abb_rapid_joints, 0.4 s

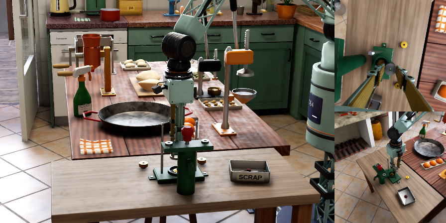R joints -27 54 87 -1 40 27, 820 391 863, 0 -1 -100, 1 -100 1, 44. Torso joints 160. Camera 1191 2127 1562, -18 -93 -31, -98 19 1
MoveAbsJ [-26.5,53.8,86.8,-0.8,39.8,26.6], vmax, fine, tool0;
g_MoveTo 43.6;
Set_torso [160.2];

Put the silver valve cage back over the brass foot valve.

MoveAbsJ [-28.4,54.7,84.3,0.0,41.2,27.9], vmax, fine, tool0;
g_MoveTo 34.3;
